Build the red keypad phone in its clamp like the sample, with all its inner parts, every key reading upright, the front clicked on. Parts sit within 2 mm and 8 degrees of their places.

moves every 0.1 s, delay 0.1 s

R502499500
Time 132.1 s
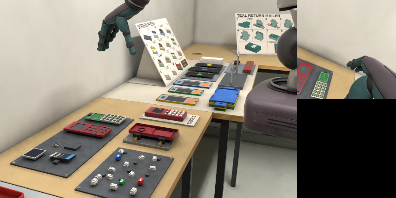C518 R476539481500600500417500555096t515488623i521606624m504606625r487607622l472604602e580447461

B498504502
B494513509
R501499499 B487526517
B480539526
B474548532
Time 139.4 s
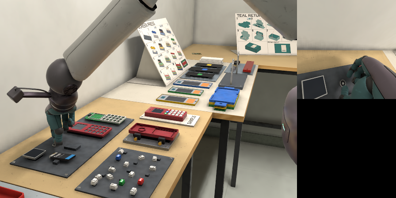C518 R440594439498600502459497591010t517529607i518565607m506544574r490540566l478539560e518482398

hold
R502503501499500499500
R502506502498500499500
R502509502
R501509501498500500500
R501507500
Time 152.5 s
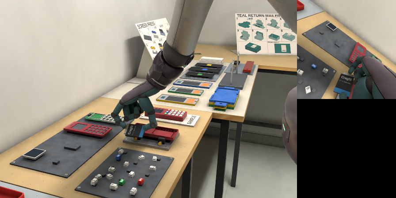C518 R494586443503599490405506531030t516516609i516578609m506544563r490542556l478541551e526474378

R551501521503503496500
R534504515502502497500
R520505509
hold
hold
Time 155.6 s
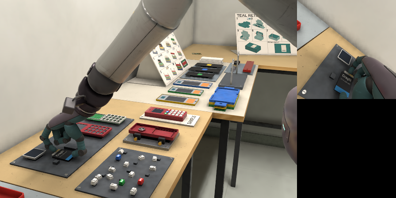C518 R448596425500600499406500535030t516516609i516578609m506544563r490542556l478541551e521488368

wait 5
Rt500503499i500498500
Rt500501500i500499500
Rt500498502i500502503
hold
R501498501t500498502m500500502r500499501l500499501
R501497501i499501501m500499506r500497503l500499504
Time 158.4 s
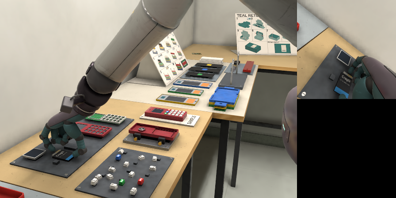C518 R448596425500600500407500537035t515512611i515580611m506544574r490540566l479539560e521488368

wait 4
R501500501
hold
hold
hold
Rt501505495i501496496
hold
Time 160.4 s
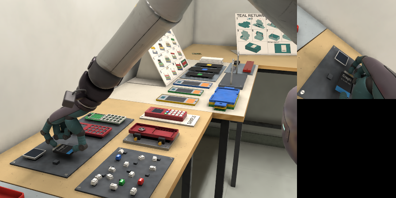C518 R450592426500600500407500537030t516516608i516578609m506544568r491540561l479539555e522486368

R563481525498499498500m500500497r500501497l500501498e514473506
R573491528498499498500e510480507
R577496530498499498500m500500497r500501498l500501498e506486509
R578498531498499497500e503489513
R579499531497500497500e500491517
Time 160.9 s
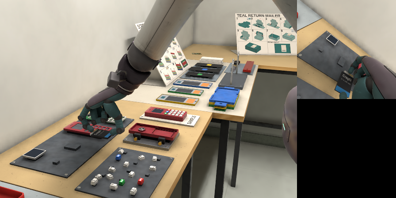C518 R474586435502600497407503536030t516516608i516578609m506544564r490541557l478541552e527476370

R578499531m500501499r500501499l500501499e497493522
R576500529497500498500e495495525
R569499527498500498500e494497527
R559500522498499498500e493499527
R543502516e493502521
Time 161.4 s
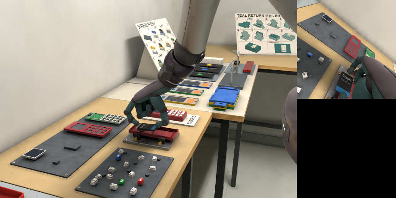C518 R502586447505600495407507536030t516516608i516578609m506545563r490542556l478542551e526473377

R527505510
R515505506499500499500
hold
hold
hold
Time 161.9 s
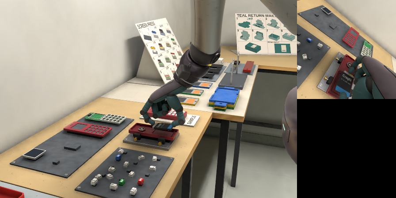C518 R511587450507600493407509535030t516516608i516578609m506545563r490542556l478542551e524474383

R501500500
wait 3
R501504501499500501500
R501508501498500501500
R501510501
R501509501
R501507501499500501500
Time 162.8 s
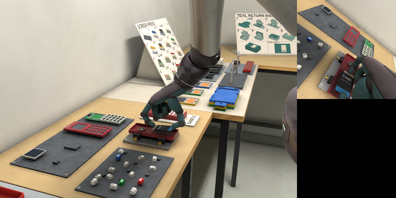C518 R511589450506599492407509535030t516516608i516578609m506545563r490542556l478542551e523476385

hold
R501503502
R501501502
R500500502
R499500502
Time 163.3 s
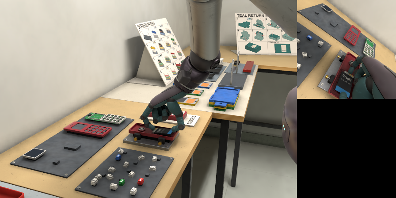C518 R511591451506599491407509535030t516516608i516578609m506545563r490542556l478542551e521478387

R499501501503500502500
R500501500505500503500
R501502499506500505500
R502502499505500506500
hold
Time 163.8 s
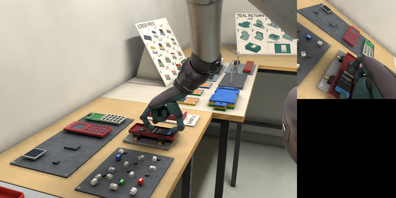C518 R510592451503600495407505535031t516515608i516577609m506545563r490542556l478542551e521479385

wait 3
R501501501500500501500
hold
hold
Rt500505500i500496499r500501500
Rt500502500i500499500
Rt500499502i500501502r500499500
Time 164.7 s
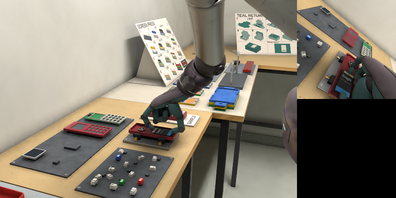C518 R510592451499600497406500535031t516515608i516578609m506545563r490543556l478542551e520480385

Rt500498503i500502504r500499500
hold
Rt499498502i500501501
R502502500
R502501500t499498502
R502499500
R502496500
R502493500t499497502
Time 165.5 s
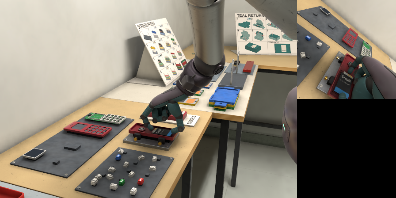C518 R510591451499600497407500536033t516514610i516580612m506545563r490542556l478542551e521479385

R502488500e506492495
R502485500
R502487500t499500499i499501500m500499505r500500503l500499504
Rm500499506r500499503l500499503
Rm500500506r500499507l501498506
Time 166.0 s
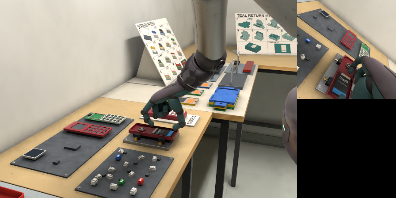C518 R510587451499600497406500535035t515512612i516580612m506544564r491542557l478541552e523476384

Ri500501500m500500506l500499503
Rm500500505l500500503
Rm500500504r499500502l500500502
R500499501500502500500r499500502
R496498504500508500500r500500502
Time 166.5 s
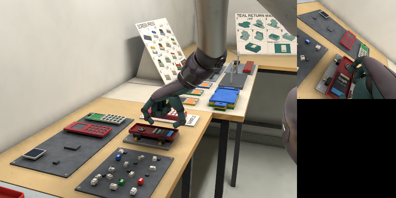C518 R510587451499600497406500535035t515512611i515581612m506544573r490541564l478540558e523476383

R491497508500516500500l501500501
R483498514501525500500
R475499520501533500500e507495486
R465500527501539500500e506492495
R459500532501543499500e508485512
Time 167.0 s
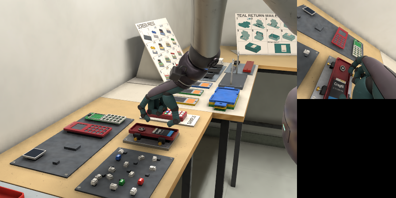C518 R506586454499600498416500555035t515512611i515581612m506544574r490541566l479540559e525474380

R458500532501542499500e510477533
R460499532501538500500
R461496532502535501500
R457494535503537501500e512484577
R453494538502541500500e502503569
